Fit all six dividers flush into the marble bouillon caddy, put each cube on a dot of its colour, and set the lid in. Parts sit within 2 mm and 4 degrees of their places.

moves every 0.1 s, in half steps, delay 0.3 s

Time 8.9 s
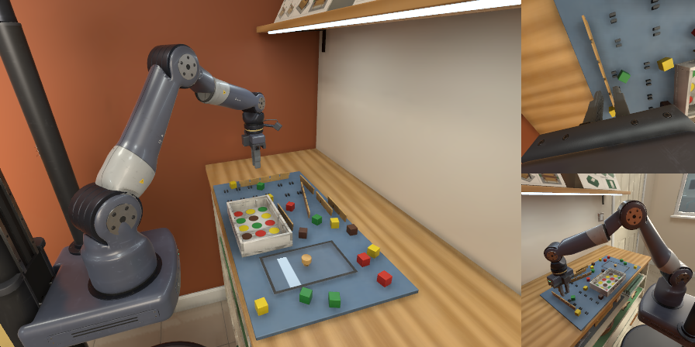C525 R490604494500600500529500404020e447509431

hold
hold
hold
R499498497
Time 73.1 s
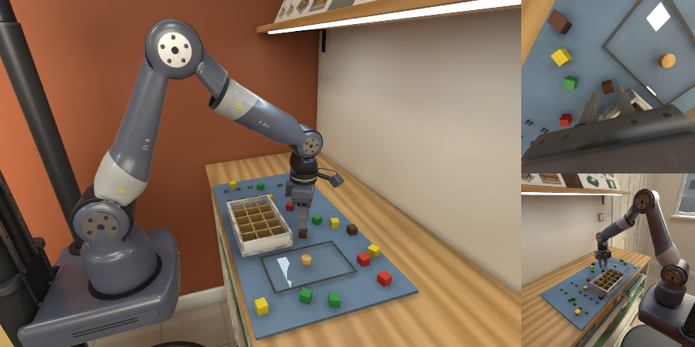C525 R522611411500600500474500403031e458499392

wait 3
R500516500
R500532500
R500528500
R498514499500502500500
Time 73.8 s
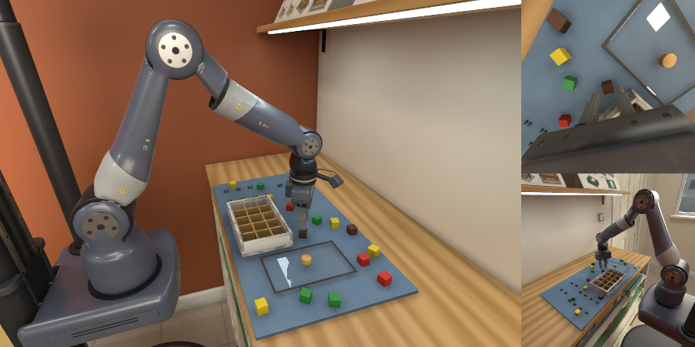C525 R522612411501600500474500403031e458499393

R498506499
hold
hold
hold
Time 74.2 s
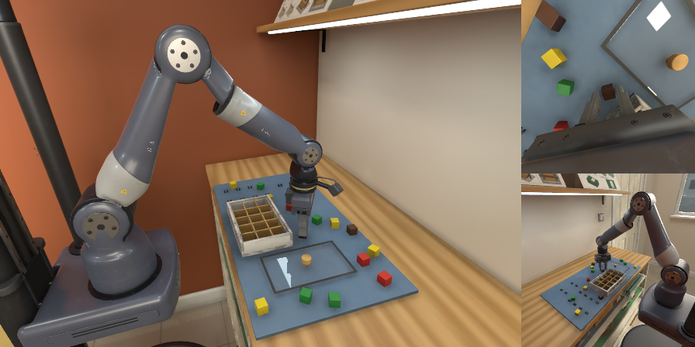C525 R522617411500600500473500404031e461501394

R499498497500500500489
hold
hold
hold
R498486499500498500500
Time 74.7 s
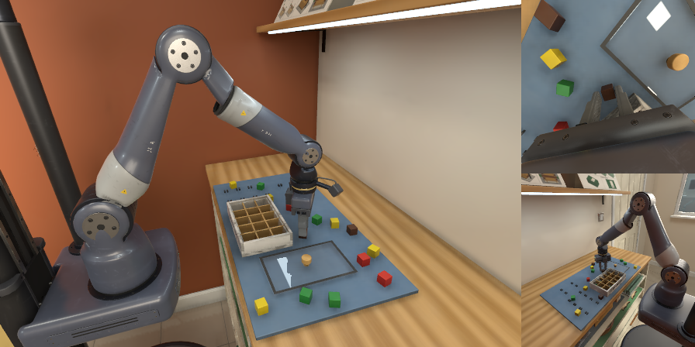C525 R522617411500600500473500404024e462501394

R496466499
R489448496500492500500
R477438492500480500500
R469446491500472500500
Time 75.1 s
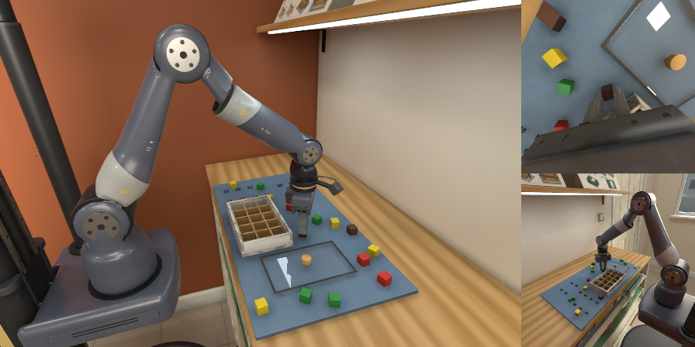C525 R522615411500600500474500403021e461501393

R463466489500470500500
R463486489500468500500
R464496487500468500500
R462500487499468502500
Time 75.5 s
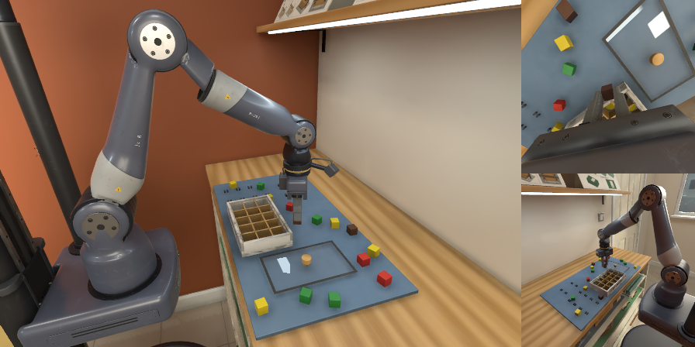C525 R517604410500600500489500401021e452495391

R463504489499468502500
R469508491500472500500
R479510493500482500500
R487508495500490500500
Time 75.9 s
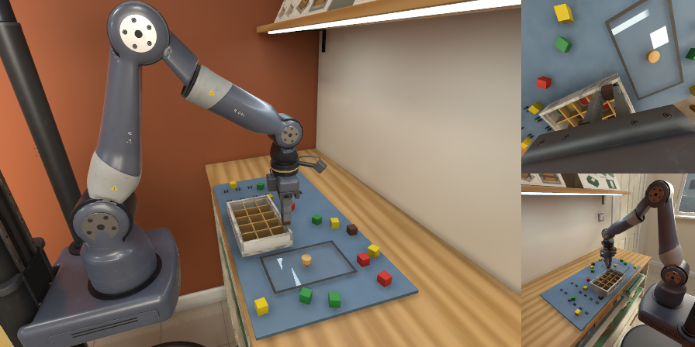C525 R509603407500600500514500401021e446492389

hold
hold
hold
hold
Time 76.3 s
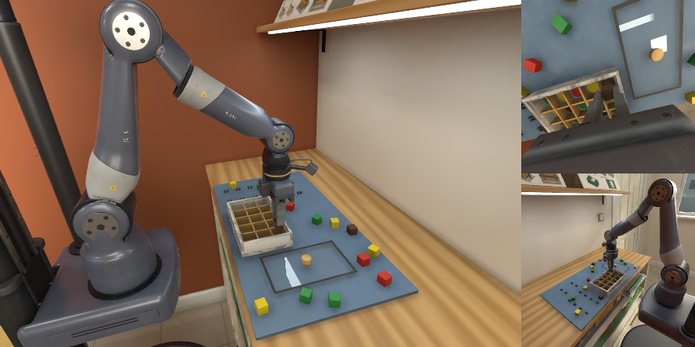C525 R505605406500600500526500403021e443491388

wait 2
R498522499
R500542500
R500538500
R498520499
R498508499
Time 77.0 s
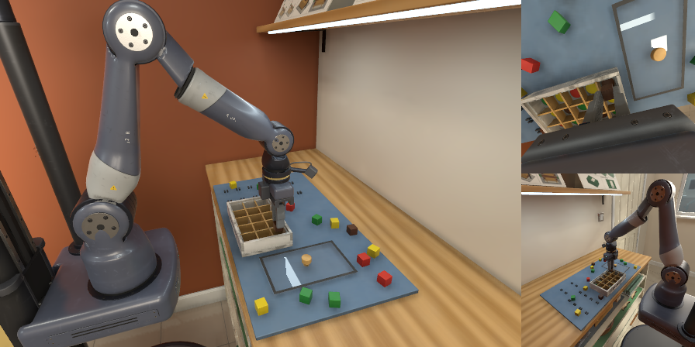C525 R505608406500600500526500403021e444491389

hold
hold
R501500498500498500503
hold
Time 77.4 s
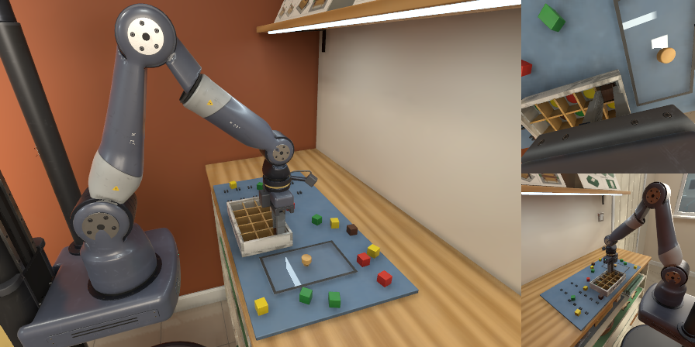C525 R505612406500600500526500403021e448493390

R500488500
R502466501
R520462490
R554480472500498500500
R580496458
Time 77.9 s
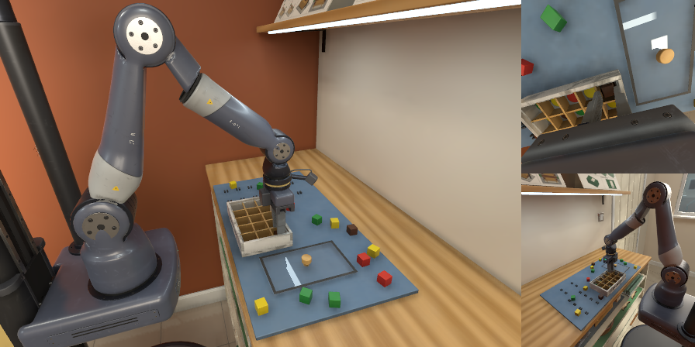C525 R505611407500600500527500404024e448493390

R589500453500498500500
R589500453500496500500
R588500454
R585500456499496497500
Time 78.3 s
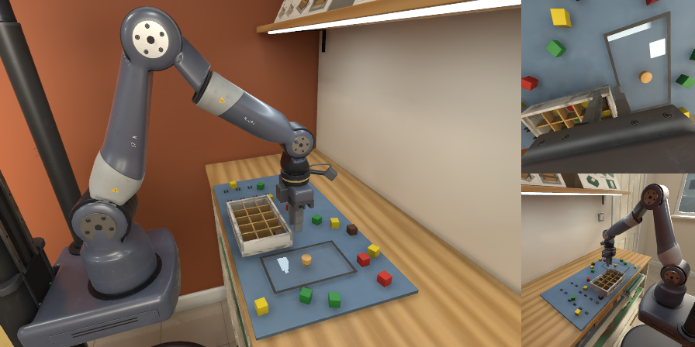C525 R518607400500600500528500404024e451494388

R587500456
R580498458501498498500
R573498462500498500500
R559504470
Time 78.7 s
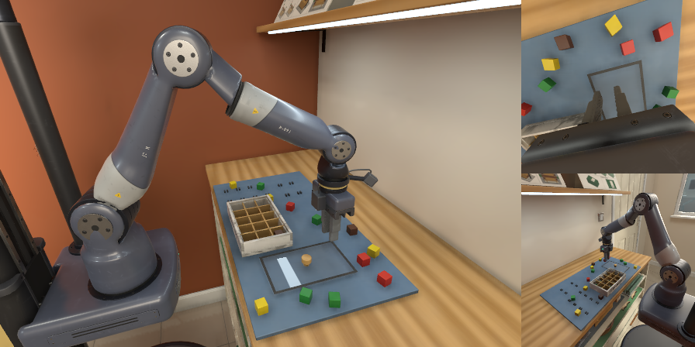C525 R537607391500600500531500405024e464502384

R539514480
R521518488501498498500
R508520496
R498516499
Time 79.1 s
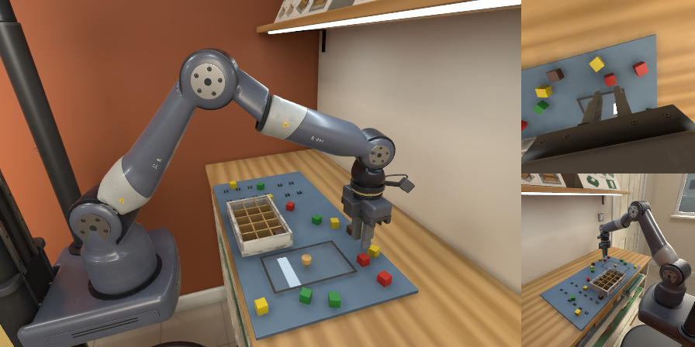C525 R552608383500600500532500405024e475511381

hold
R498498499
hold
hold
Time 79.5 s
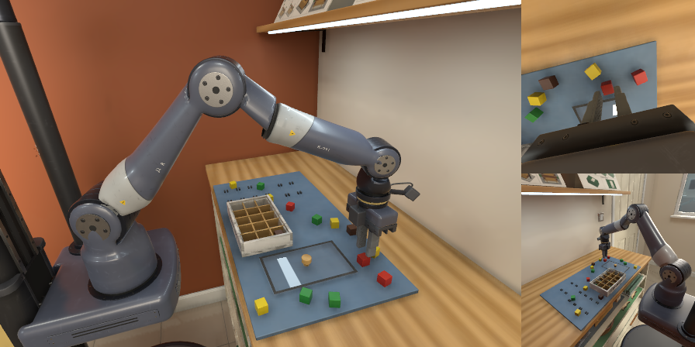C525 R554612382500600500533500405024e479514380

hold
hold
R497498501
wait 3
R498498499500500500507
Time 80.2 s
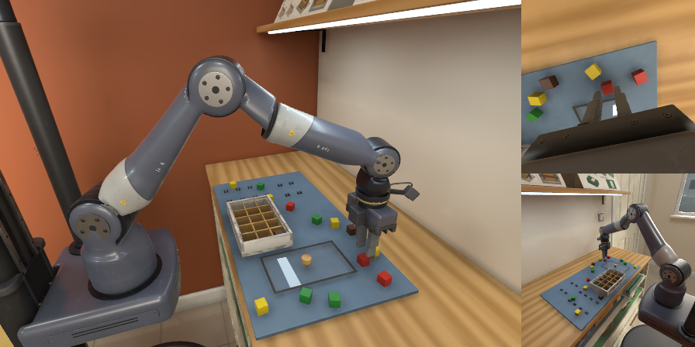C525 R554612383500600500533500405024e478514380

hold
hold
hold
hold
hold
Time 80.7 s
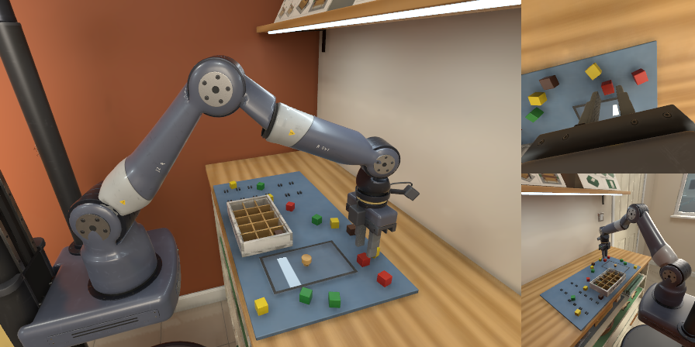C525 R554612383500600500533500405031e478514381

R496516499
R496530501
R497526501500498500500
R498514499
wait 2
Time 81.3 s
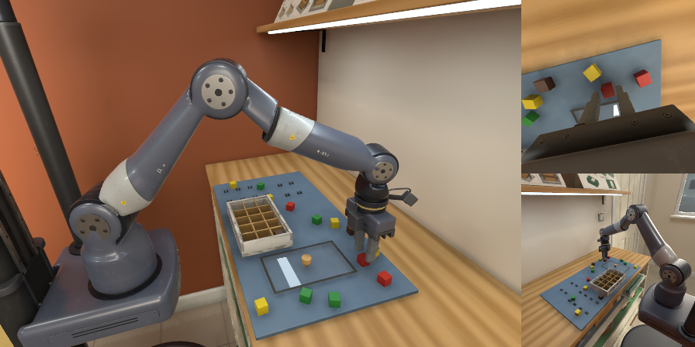C525 R554616383500600500533500405031e479515381

hold
R498500499500500500489
hold
R498498499
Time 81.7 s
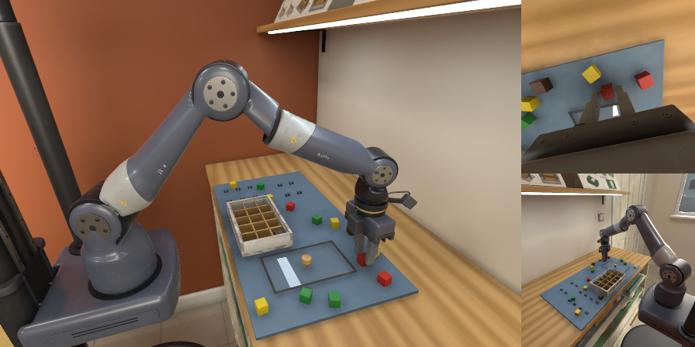C525 R554617383500600500533500406031e480516381

hold
R496484501
R492462504
R480444514
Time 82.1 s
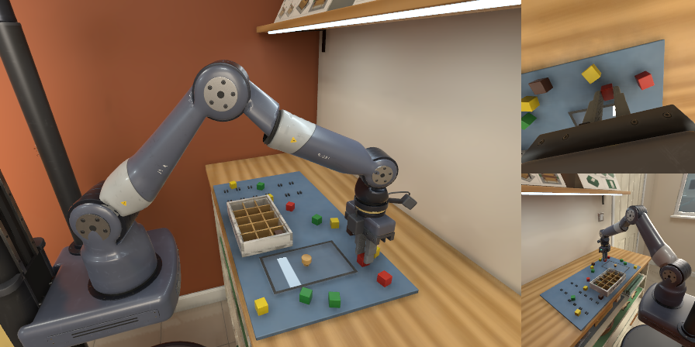C525 R554617383500600500533500406021e480516381

R460438530500502500500
R442446545
R430468554500504500500
R422486560
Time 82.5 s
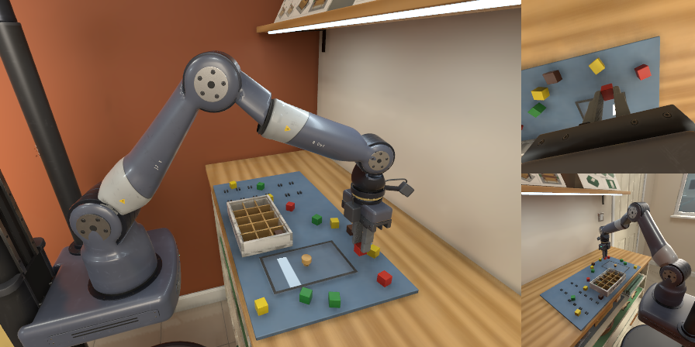C525 R551608385500600500533500406021e477512381

R419494561500502500500
R421496561500504500500
R421498561
R422500560500502500500
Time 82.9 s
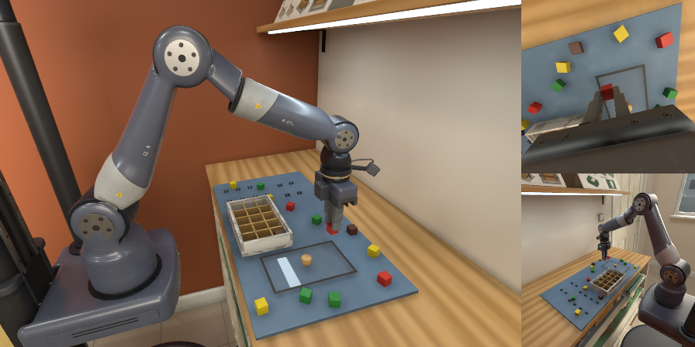C525 R535602397500600500531500405021e464502386

R420500559502502501500
R425500558502502501500
R431500552499504502500
R440502545
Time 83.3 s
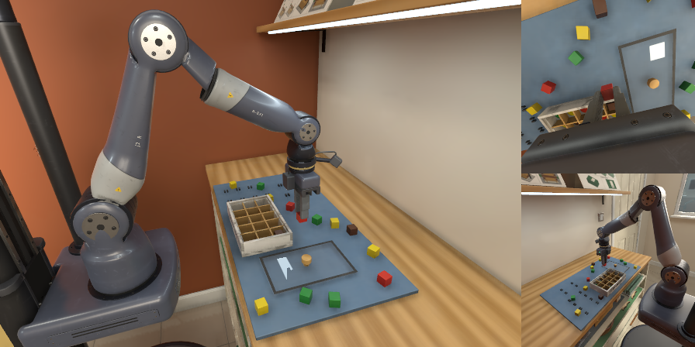C525 R518602411501600499529499404021e453495391

R451504538502502501500
R465506528
R477508517
R487508508
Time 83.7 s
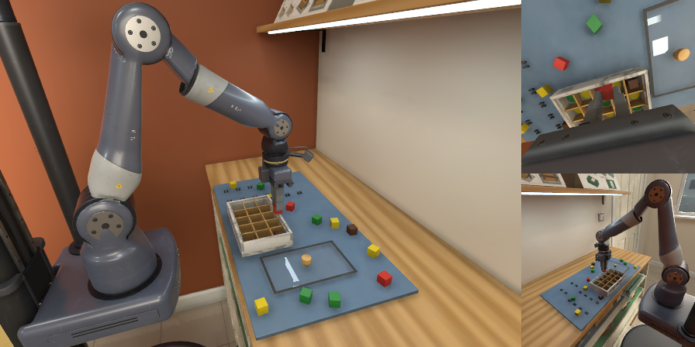C525 R504603422500600499527499404021e444492394

hold
hold
hold
hold
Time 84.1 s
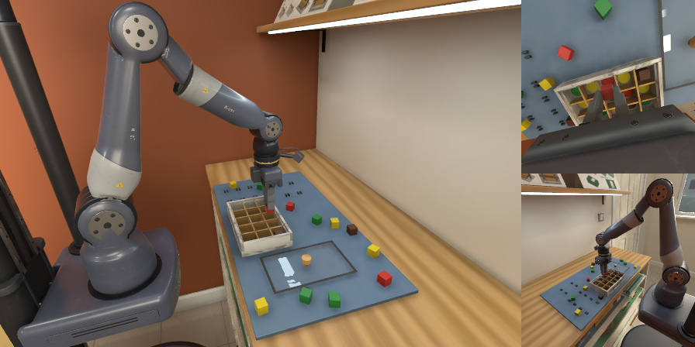C525 R499605425500600500526500404021e442491395

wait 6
R501516498
R498532499
R498534499
R498526499
R498516499
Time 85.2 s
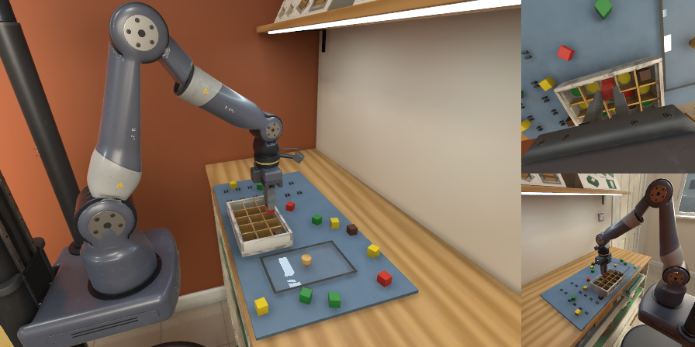C525 R499606425500600500527500404021e443492396

R498508499
hold
R499500497
hold
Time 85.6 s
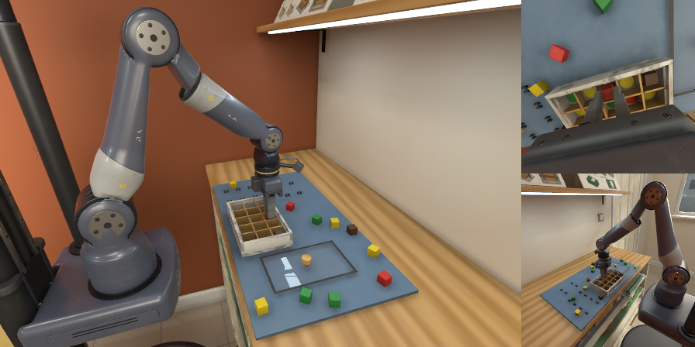C525 R499612426500600500526500404021e446493398

hold
R500500500500500500510
hold
hold
hold
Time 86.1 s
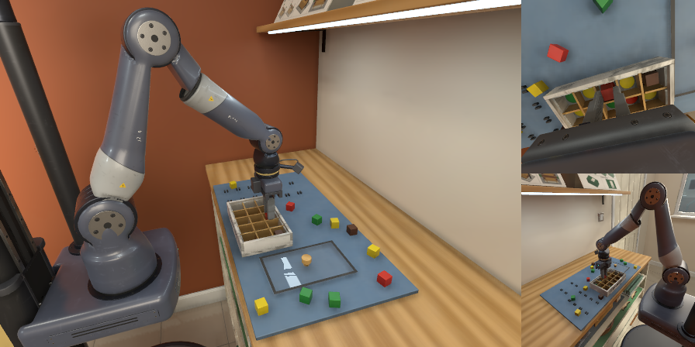C525 R499613425500600500527500404021e446493398

R501496498
R503478497
R512462496
R543470487
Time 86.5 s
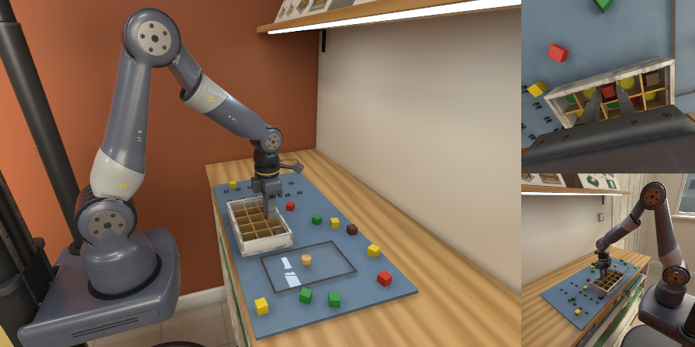C525 R499613426500600500527500404031e446494398

R575488480500502500500
R593498475
R595500476500502500500
R593500475
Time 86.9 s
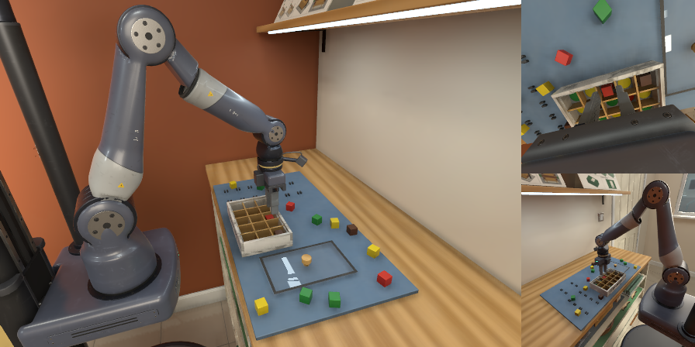C525 R503607425500600500527500404031e446493396

R593500477
R593498477499502497500
R591500477499504497500
R582502478
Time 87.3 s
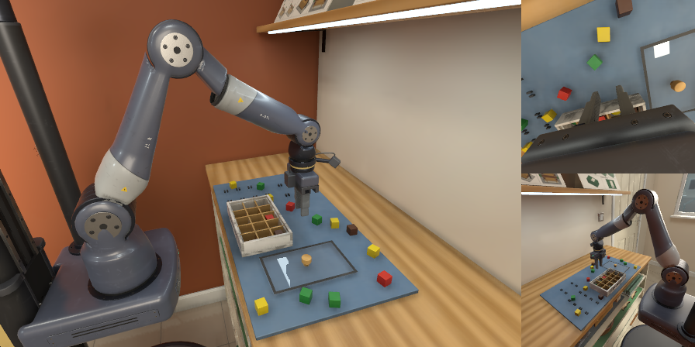C525 R524607420500600500525500403031e459500396

R575506480
R561510483
R544514488500502500500
R528516493
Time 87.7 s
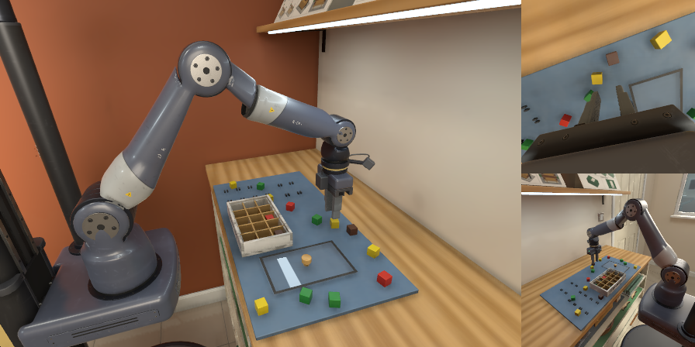C525 R544607415500600500523500403031e471509395

R515516495
R505508498
hold
R498498499
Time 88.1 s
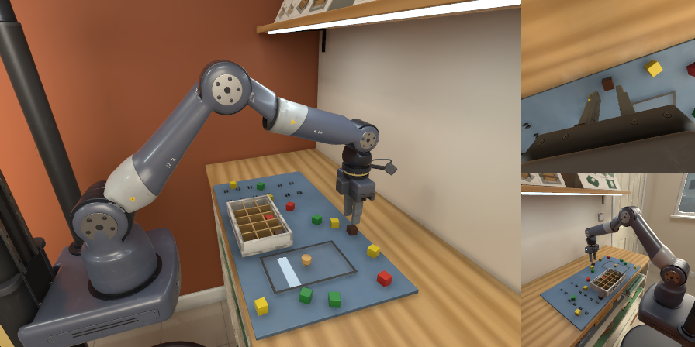C525 R555610412500600500523500403031e479517395

hold
hold
hold
hold
R496498499
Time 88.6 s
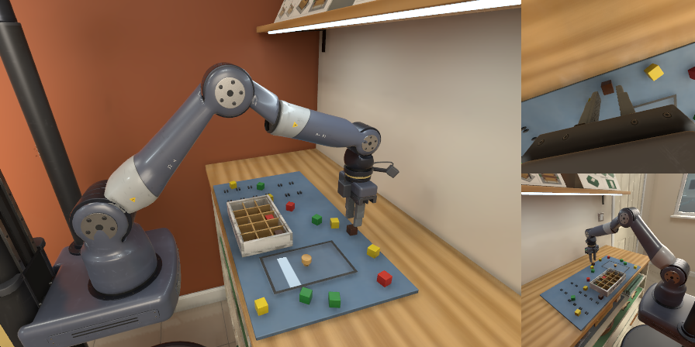C525 R556612412500600500523500403031e480518395

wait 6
R498514499
R497528501
R497526501
R498514499
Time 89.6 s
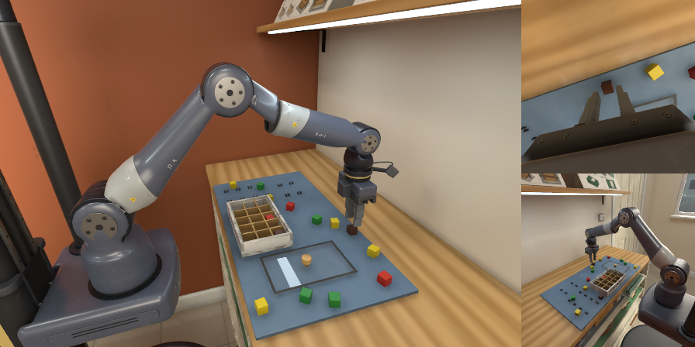C525 R555612412500600500523500403031e480518395

hold
hold
hold
R498498499500502500489
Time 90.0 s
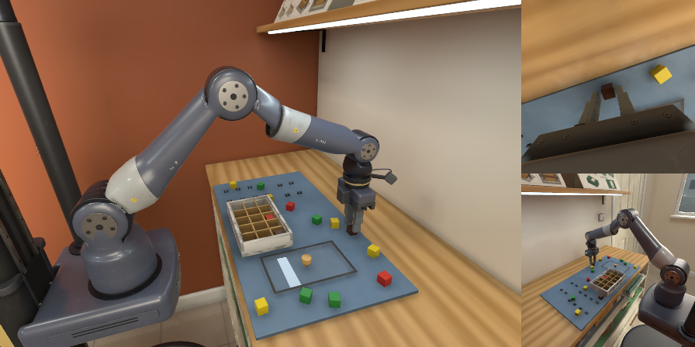C525 R555617413500600500523500403031e482520395

hold
hold
hold
R496486499
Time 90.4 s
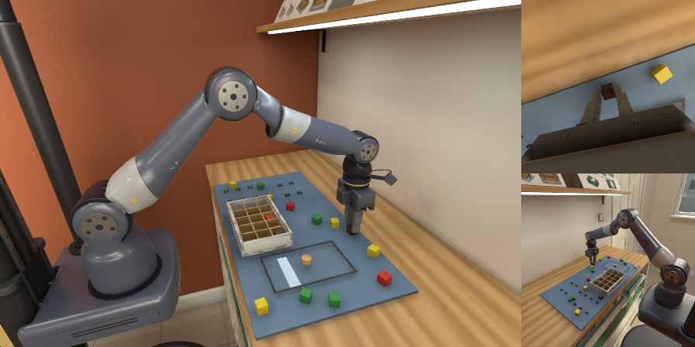C525 R555617413500600500522500402023e482520395

R492460497
R473440497501498498500
R446436498
R420448498
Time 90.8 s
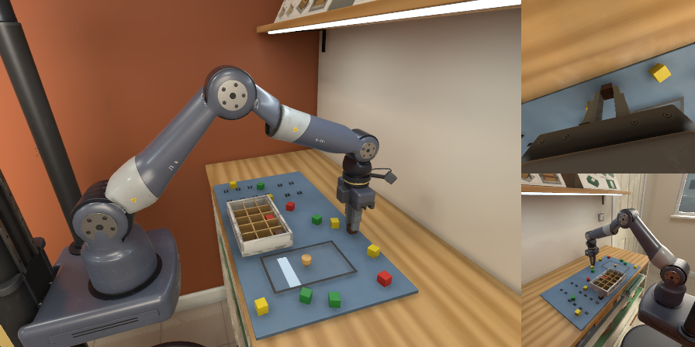C525 R555615413500600499522500402021e481519395

R406470497501498503500
R397488498
R395496497500498500500
R393496497
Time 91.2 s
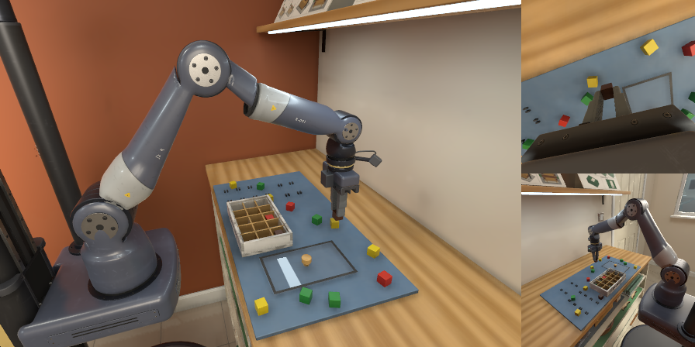C525 R542603412501600500523500403021e470507394

R393498497500498500500
R398500496
R398498496499498502500
R399498497
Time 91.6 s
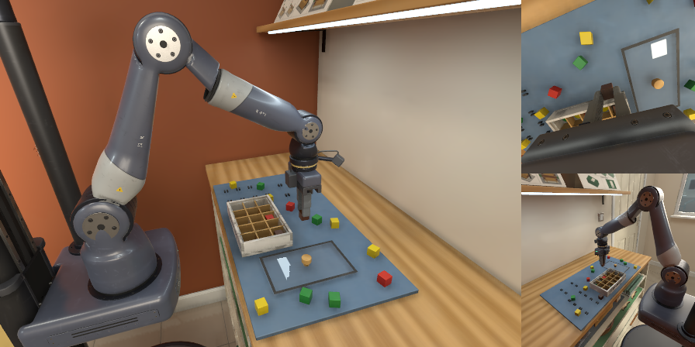C525 R519602412501600500524500403021e454496392

R408500497
R418502497502498501500
R434504496
R452508498
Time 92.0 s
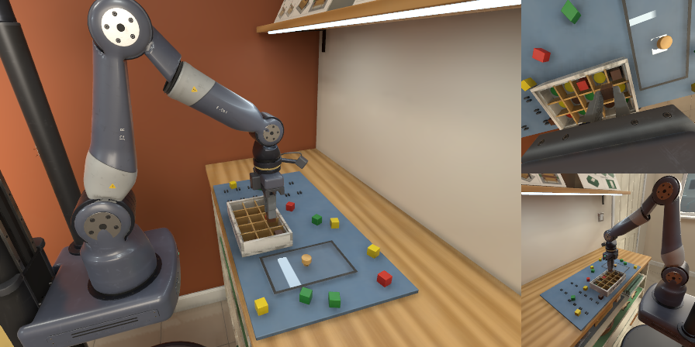C525 R497602411501600500525500403021e438489389

R468510500499500502500
R484508498
R492504497
R498500499
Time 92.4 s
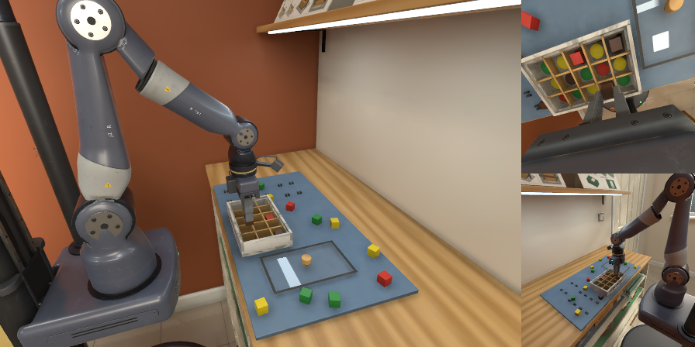C525 R484604410501600500526500403021e428486386

hold
hold
hold
hold
R501500498
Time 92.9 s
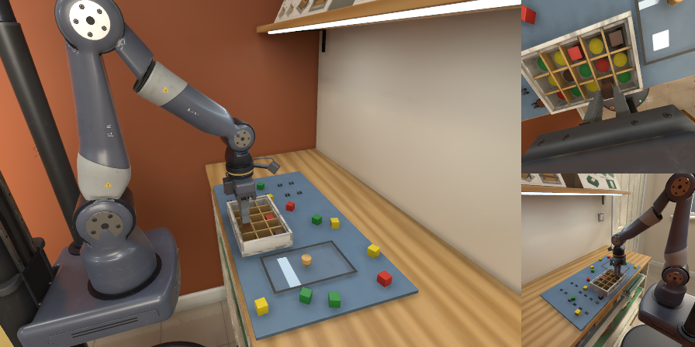C525 R482605410500600500526500404021e427486386

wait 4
R500500500
hold
hold
hold
R500516500
R500532500
R500532500
R500524500
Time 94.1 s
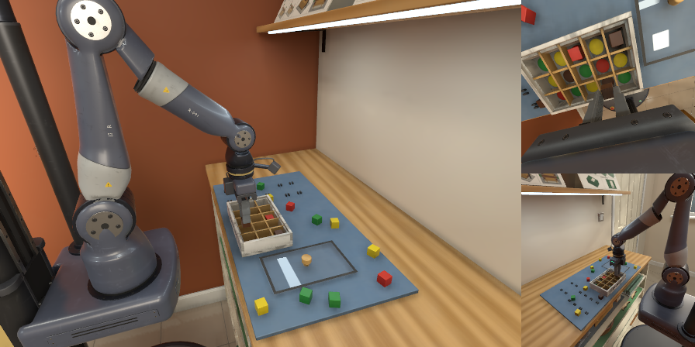C525 R483605411500600500526500404021e428486386

R500516500
R501510498
hold
hold
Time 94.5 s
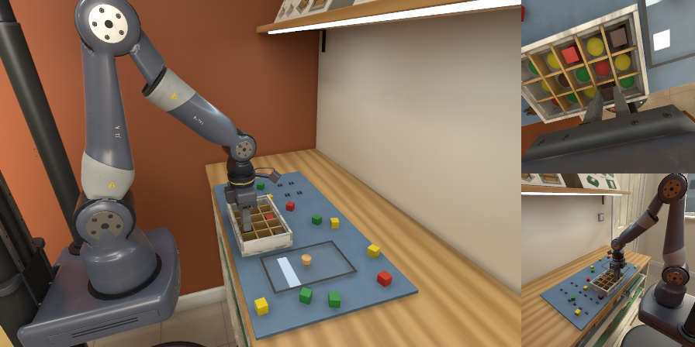C525 R483612411500600500526500404021e433488389

hold
R498500499500500500510
hold
hold
hold
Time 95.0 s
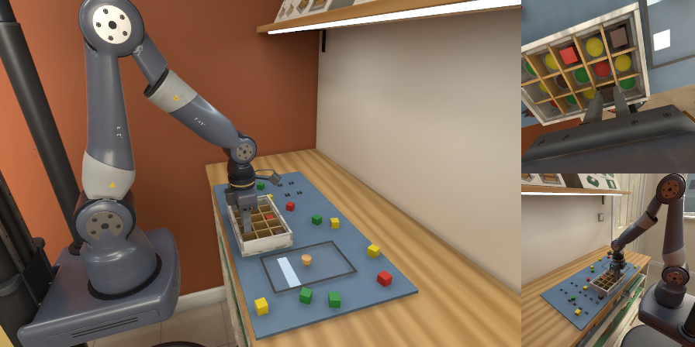C525 R483613411500600500526500404021e434488389

R502488501500498500500
R504466501
R514464515500490500500
R534480535500476500500
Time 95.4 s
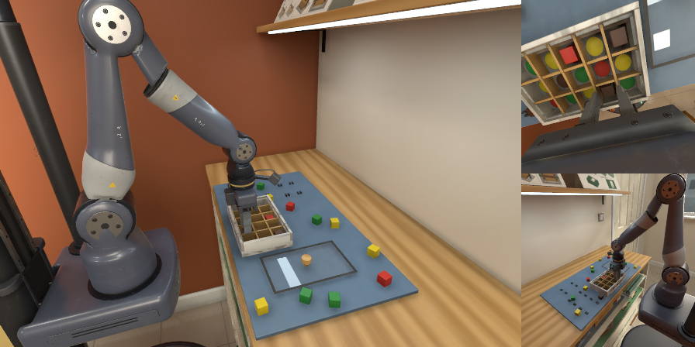C525 R483612411500600500526500404031e434488389

R548496551500468500500
R553500555500466500500
R551500554500464500500
R551500554500464500500
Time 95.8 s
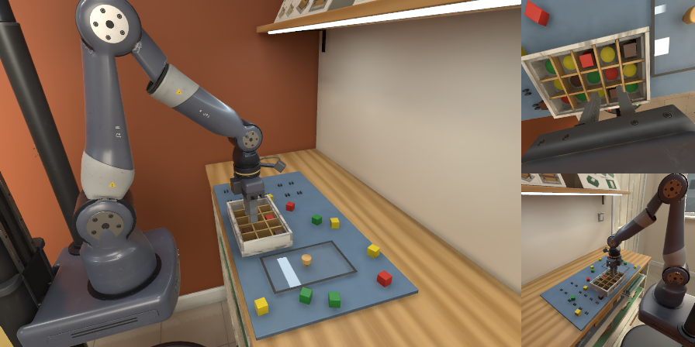C525 R488607416500600500538500408031e433488389

R551500554500464500500
R551500554503466499500
R550500551503466499500
R550502551500466500500
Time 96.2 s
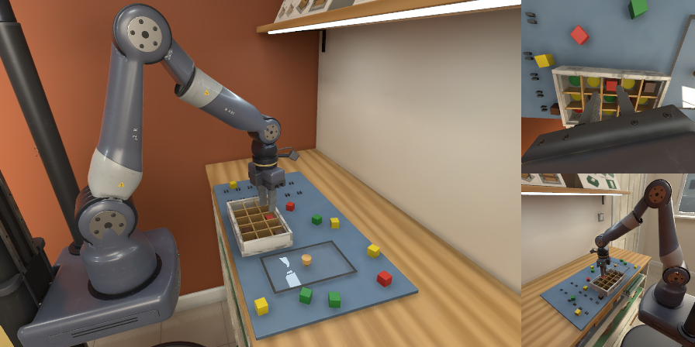C525 R499607429500600499562500421031e443492397

R547508548500470500500
R539512541501474498500
R528514529501480498500
R516516516500488500500
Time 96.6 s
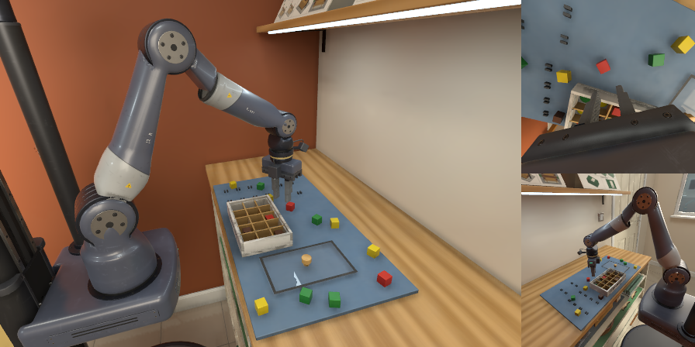C525 R510608440500600500580500440031e452498404

R508514507
R502506501503498499500
hold
hold
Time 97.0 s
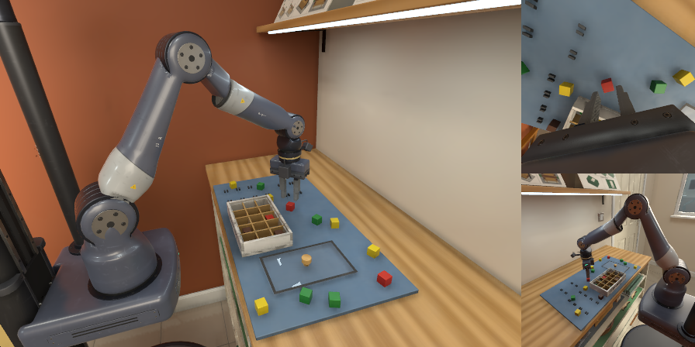C525 R516611446500600499587500451031e458503409

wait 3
R498496499
hold
R499498497
hold
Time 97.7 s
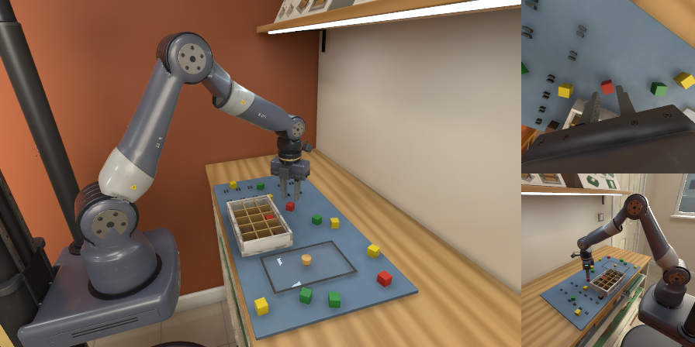C525 R516612446500600501587500451031e458503409

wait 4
R498514499500502500500
R498530499
R498528499
R499514497
